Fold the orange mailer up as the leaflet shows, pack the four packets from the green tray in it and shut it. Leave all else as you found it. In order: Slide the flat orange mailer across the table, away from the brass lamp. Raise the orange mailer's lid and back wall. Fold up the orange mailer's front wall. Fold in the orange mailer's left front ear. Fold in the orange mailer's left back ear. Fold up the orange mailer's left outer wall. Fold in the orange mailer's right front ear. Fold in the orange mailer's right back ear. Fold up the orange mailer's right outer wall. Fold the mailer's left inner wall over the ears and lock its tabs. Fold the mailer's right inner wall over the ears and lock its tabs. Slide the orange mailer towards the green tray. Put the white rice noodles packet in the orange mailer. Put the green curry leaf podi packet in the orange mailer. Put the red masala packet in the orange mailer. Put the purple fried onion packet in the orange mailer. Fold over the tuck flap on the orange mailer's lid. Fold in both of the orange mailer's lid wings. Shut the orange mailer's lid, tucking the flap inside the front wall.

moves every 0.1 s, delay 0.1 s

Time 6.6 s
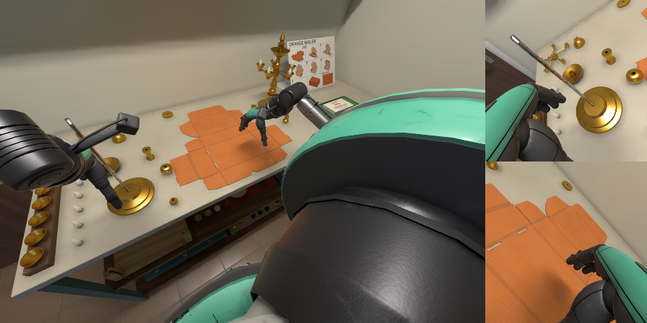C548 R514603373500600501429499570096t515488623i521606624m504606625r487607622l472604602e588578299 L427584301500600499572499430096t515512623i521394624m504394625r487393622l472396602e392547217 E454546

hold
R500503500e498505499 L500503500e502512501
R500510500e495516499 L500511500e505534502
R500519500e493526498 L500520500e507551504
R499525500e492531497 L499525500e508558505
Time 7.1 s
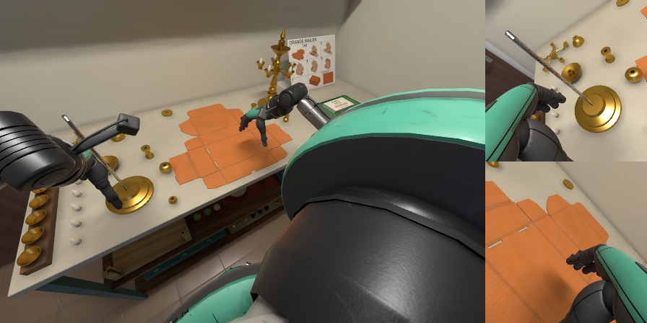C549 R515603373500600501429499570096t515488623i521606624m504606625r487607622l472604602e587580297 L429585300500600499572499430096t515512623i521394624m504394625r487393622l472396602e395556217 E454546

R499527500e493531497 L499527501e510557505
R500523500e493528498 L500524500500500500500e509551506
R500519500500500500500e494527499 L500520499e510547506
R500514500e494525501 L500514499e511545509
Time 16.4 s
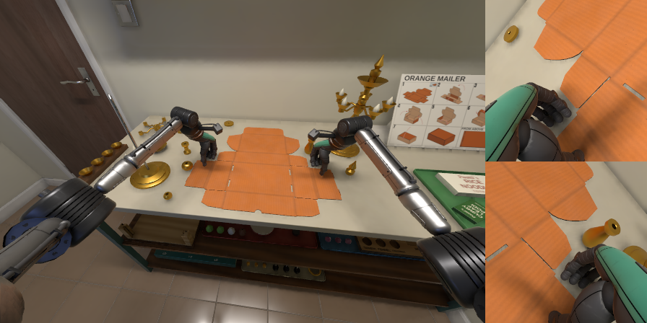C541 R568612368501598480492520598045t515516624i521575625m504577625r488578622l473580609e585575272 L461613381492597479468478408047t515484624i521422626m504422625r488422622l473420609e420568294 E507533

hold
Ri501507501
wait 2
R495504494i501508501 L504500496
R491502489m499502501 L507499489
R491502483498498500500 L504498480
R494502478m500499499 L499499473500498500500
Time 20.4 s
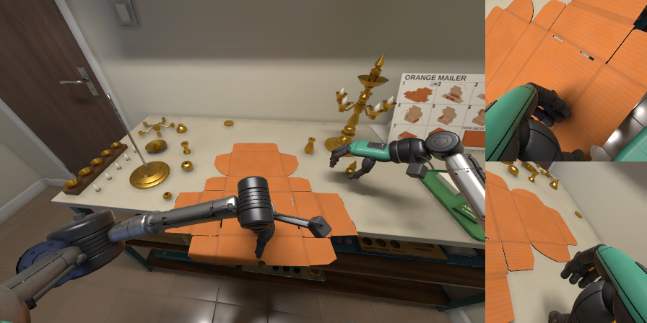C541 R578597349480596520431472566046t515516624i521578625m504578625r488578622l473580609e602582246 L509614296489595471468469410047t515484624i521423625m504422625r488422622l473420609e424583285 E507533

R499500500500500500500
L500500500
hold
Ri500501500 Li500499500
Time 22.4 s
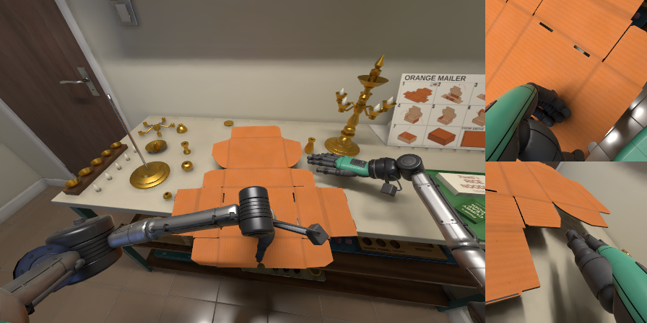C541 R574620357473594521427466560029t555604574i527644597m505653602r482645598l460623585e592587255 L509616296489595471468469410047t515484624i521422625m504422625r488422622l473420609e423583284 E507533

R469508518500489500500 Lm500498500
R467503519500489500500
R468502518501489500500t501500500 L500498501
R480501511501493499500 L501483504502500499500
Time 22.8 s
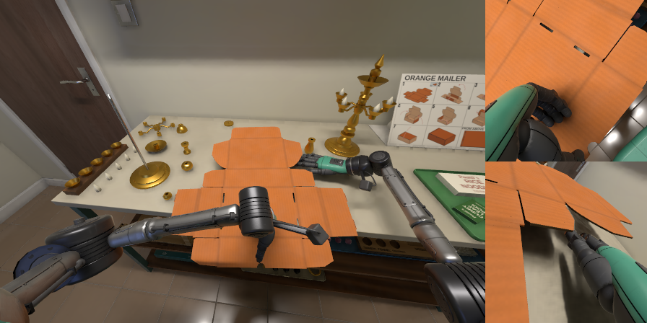C541 R561624365470594517419465547030t556604575i527644597m505653602r482645598l460623585e582581269 L509616296489595471468469410047t515484624i522422625m504422625r488422622l473420609e423583285 E507533

L504470509505500498500
L511475522507498498500i499500500m500501500
Rt498501500 L517490535509497498500
L517504537508497497500
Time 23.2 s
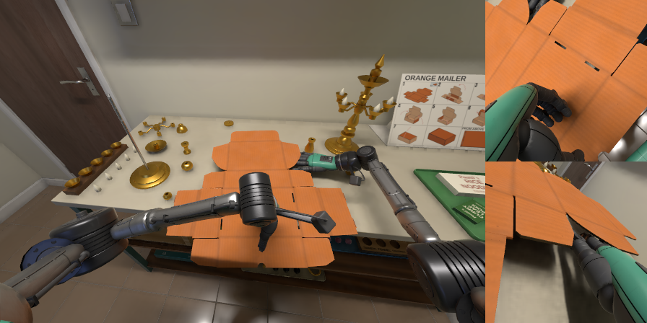C541 R557624367470594516417466543030t558603574i527644597m505653602r482645598l460623585e581580270 L512607304492597479469477408048t515484624i521422625m504421625r488422622l473420609e428580289 E507533

Rm499500500 L513513530507497497500
R499499500t501500500 L507520517e501502499
R499496498500499501500 L503523506e497503497
R499482492502493504500 L500515501
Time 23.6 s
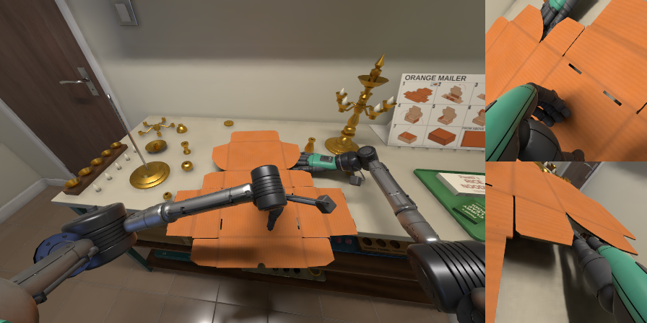C541 R557624367470594516417466543030t557603574i527643597m504653602r482645598l460623585e581580270 L517613315496599487472486405045t515484624i520425625m504424625r488422622l473420609e429580289 E507533

R498467486505488506500t499500500i500501499 L499510498
R499465479508486504500t499501500m501500500 L499510497499500501500i501496501
R500469471510486501500t501500500 Li501494502m501496502
R501474465511490498500t501500500i502501498 Li501493502m501494502
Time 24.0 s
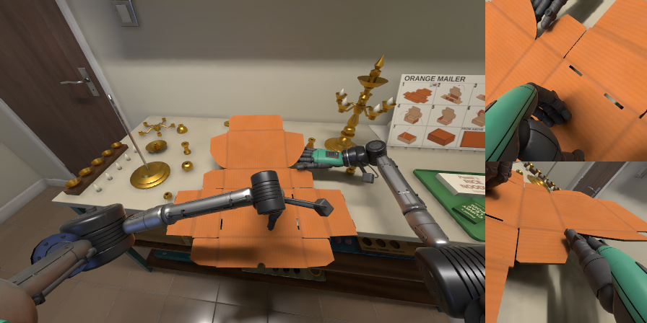C541 R557612360462591519413458526029t556604574i524643598m504653602r482645598l460623585e586582265 L518613316497599489472489405043t515484624i521427624m504426624r488422621l473420609e429580289 E507533

R501479460511493494500i504501498e525517459 Li501492502
R501486456511495491500i505502496 Li501491502m500493502
R501492455512497490500t499500500i505502497 Li501490502m500493502
R501501457513498490500i505502497 Li501490501m500493502
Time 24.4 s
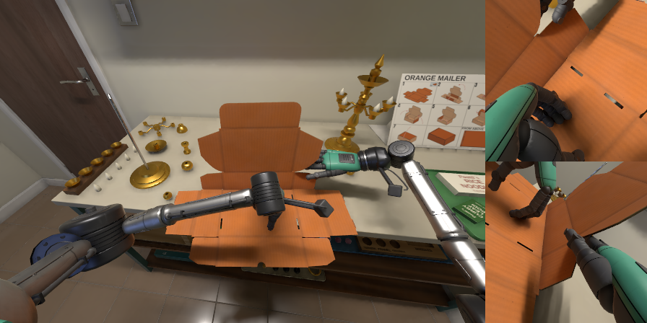C541 R558604340473590533406467511029t557603574i526643597m505653602r482645598l460623585e597589245 L517613315497599489472488405046t515484624i521425626m504423625r488422622l473420609e428580289 E507533

R501506463513498490500i504500499 Li501491501
R500505478508498494500i504500499 Li501491500
R499503495501498499500i507500500 Li501490500
R499500516494498504500i509501499
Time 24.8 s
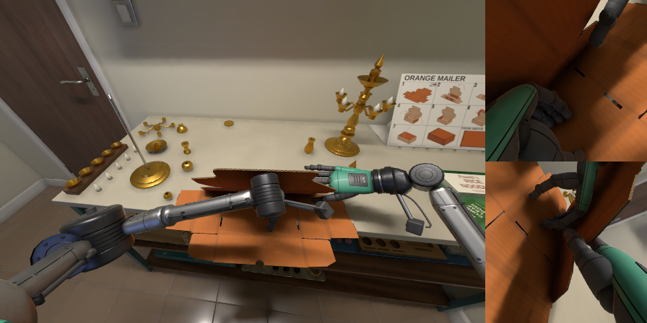C541 R559605331481588544404475508029t556604574i520642597m505653602r482645598l460623585e600591232 L517614315497599489472489405046t515484624i521424625m504422625r488422622l473420609e428581289 E507533

R500497535489498508500i511501499
R503498547487499511500i508500499 Li501491501
R506503550486501511500i505499501 Li501491501
R513510546488503509500
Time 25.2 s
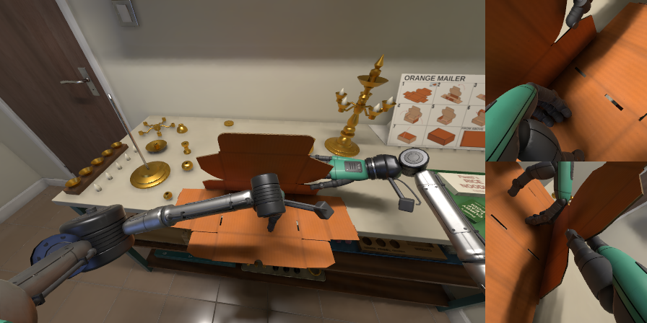C541 R559605345468590529408463512029t556604574i531643596m505653602r482645598l460623585e594586254 L517614315497599489471488405047t515484624i522423625m504422625r488422622l473420609e429581289 E507533

R520515540490505507500i502500501 Li500490501
R532512527491506505500i500500501
R544504513492507502500i495501500 L499507501m499496501
R545496495494509500500i494501500 L497496500499504501500i500489500
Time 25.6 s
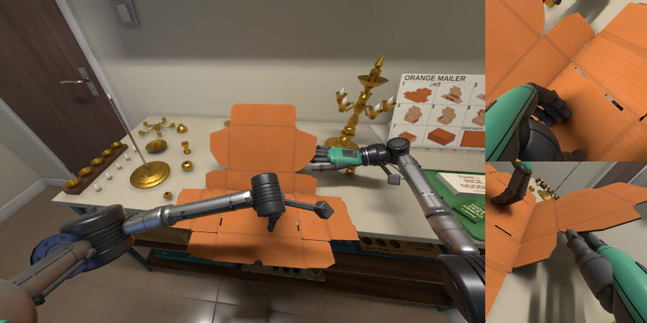C541 R570609358460590517413457524029t556604574i533643597m505653602r482645598l460623585e591575268 L518613315497599489471488405047t515484624i521423626m504422625r488422622l473420609e429580289 E507533

R539489479496509499500 L493481499502510500500
R526485465498508500500i498500500 L486474496504514498500i500499500m500501500
R511481455500508501500 L478479493505516497500i500507500m500503499
R501481450501508502500 L473486492505517496500i499509500
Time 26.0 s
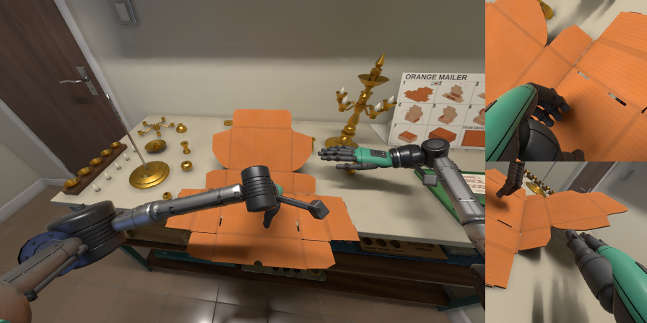C541 R584604347462591518417458538030t556604574i527644597m505653602r482645598l460623585e600582250 L513606314497600493457493410053t515484624i521414626m504419626r488422622l473420609e418577287 E507533

R499480450501507502500 L472489493505517496500m500502499
R499486464500504502500 L472490493505516496500
R499495485e506499483 L472490493505516496500
L472491494505517497500
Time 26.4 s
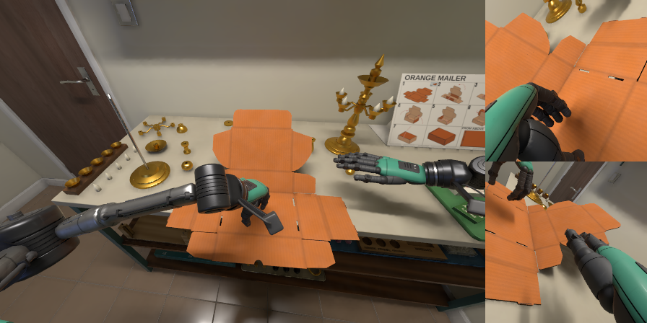C541 R584598330462590523422456544030t556604574i527644597m505653602r482645598l460623585e606585233 L500600311503600503433504426048t515485624i521422626m504422625r488422622l473420609e399571279 E507533

L473490495505517497500
L481493496503511497500
L492497498501504498500
hold
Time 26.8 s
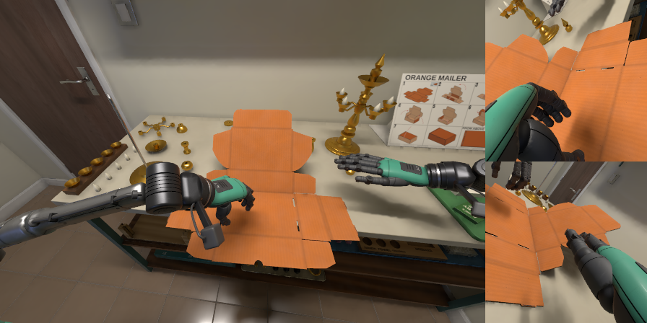C541 R584598330462590522422456544030t556604574i527644597m505653602r482645598l460623585e606585233 L492597309508599507422511438048t515485624i521422626m504422625r488422622l473420609e387564271 E507533

L501500500
hold
hold
hold
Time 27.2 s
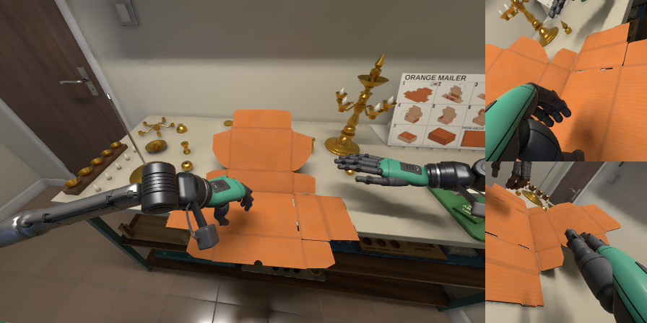C541 R584598330462590522422456544030t556604574i527644597m505653602r482645598l460623585e606585233 L492597309508599507422511438048t515485624i521422626m504422625r488422622l473420609e387564271 E507533

L499500499
hold
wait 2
Rt505497502i499497504m500499501
Rt520476515i497488513m500491508r501497503l501500501
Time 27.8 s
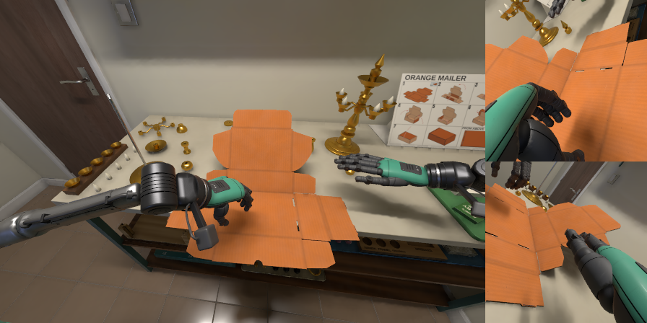C541 R584598330462590522422456544030t556603574i527644597m505653602r482645598l460623585e606585233 L492597309508599507422511438048t515485624i521422626m504422625r488422622l473420609e387564271 E507533

Rt519447533i496478519m499476517r502490510l503496505
Rt493420545i496470522m499467519r504476518l507489512
Rt448409536i497478514m499465514r505467520l509487513
Rt446433519i498486508m500476507l509486512
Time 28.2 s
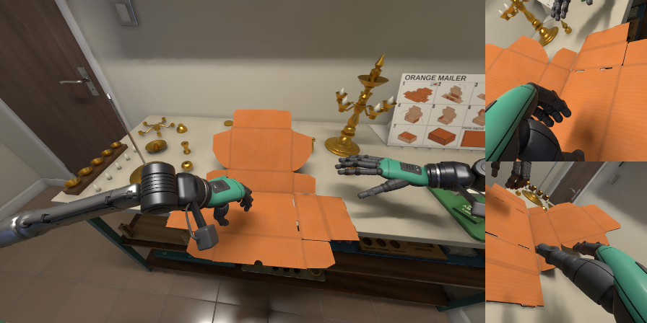C541 R584598330462590522422456544065t570542614i523618618m504625621r485628612l465616593e606585233 L492597309508599507422511438048t515485624i521422626m504422625r488422622l473420609e387564271 E507533

Rt459466503i499491503r502485506l505492506
Rt483485497i500495502l502495504
Rt491494498i500498501l501499501
hold
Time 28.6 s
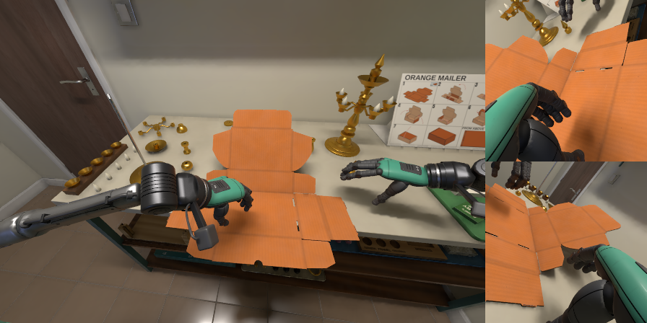C541 R584598330462590522422456544096t517489624i521607624m504607625r488607621l471604602e606585233 L492597309508599507422511438048t515485624i521422626m504422625r488422622l473420609e387564271 E507533

Rt498498499 B496500500
B485500499
B473500498
B467500497
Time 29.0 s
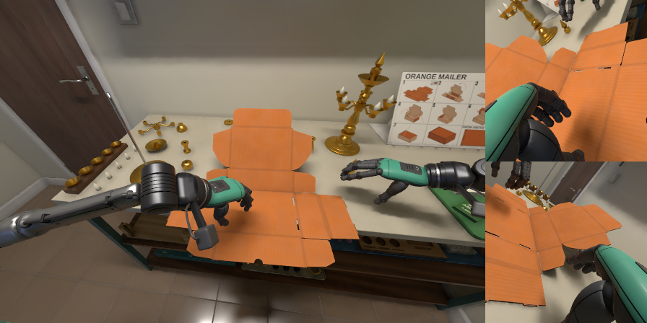C542 R584598329462590521422456544096t515488623i521606624m504607625r488607621l472604602e605584229 L492598308508599506422510438048t515485624i521422626m504422625r488422622l473420609e387563267 E507533

B471500498
B484500499
hold
hold
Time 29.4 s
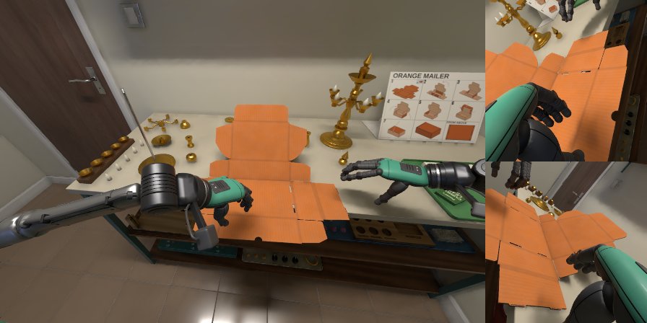C541 R584597330462590523422456544096t515487623i521606624m504607625r488607621l472604602e606585235 L492597310508599508422511438048t515485624i521422626m504422625r488422622l473420609e387564273 E507533

hold
hold
hold
R500499499
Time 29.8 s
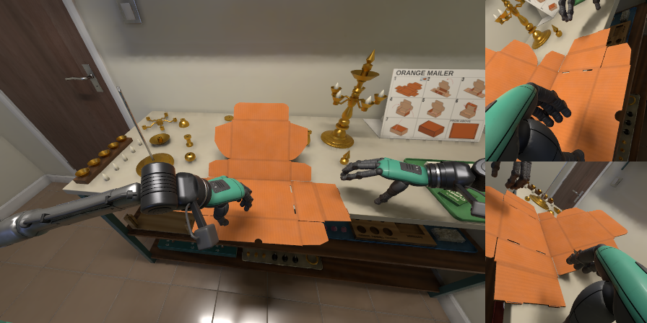C541 R584598330462590522422456544096t515488623i521606624m504607625r488607621l472604602e606585233 L492597309508599507422511438048t515485624i521422626m504422625r488422622l473420609e387564271 E507533

hold
hold
hold
hold
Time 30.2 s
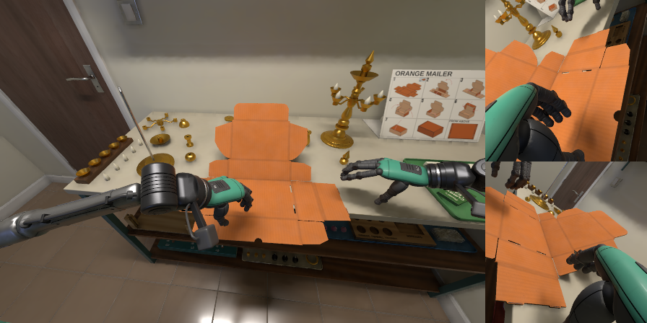C541 R584598330462590522422456544096t515488623i521606624m504607625r488607621l472604602e606585232 L492598309508599507422511438048t515485624i521422626m504422625r488422622l473420609e387563270 E507533

hold
hold
hold
hold
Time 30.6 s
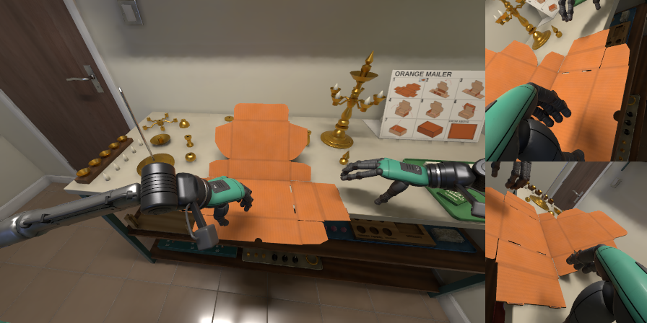C541 R584598330462590522422456544096t515488623i521606624m504607625r488607621l472604602e606585233 L492597309508599507422511438048t515485624i521422626m504422625r488422622l473420609e387564271 E507533

hold
hold
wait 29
Le502509497
Le505518494
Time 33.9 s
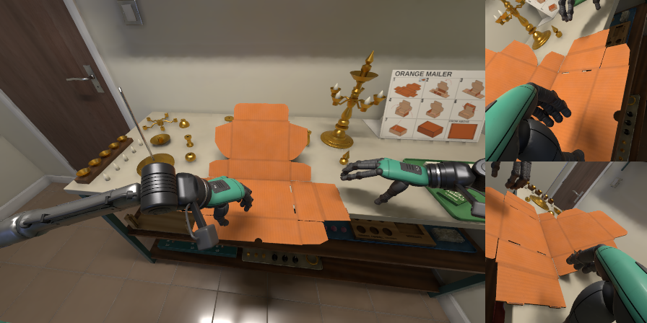C541 R584598330462590522422456544096t515488623i521606624m504607625r488607621l472604602e606585233 L492597309508599507422511438048t515485624i521422626m504422625r488422622l473420609e387565270 E507533

Le508523492
Le509525490
Le511526489
Le513527489
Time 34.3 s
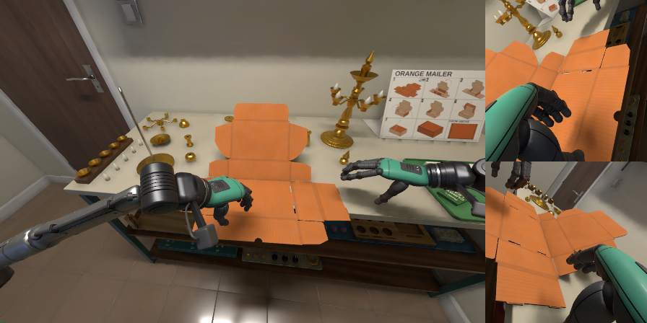C541 R584598330462590522422456544096t515488623i521606624m504607625r488607621l472604602e606585233 L492597309508599507422511438048t515485624i521422626m504422625r488422622l473420609e391575266 E507533

Le515528488
R490499502499499498500t500508502i500495502m500494500r500495500l500497502 L496501499501501498500e506520482
R469496506498496494500 L490504494504505494500e484500471
R452494509497494491500r500495500l500497502 L484506491506508491500
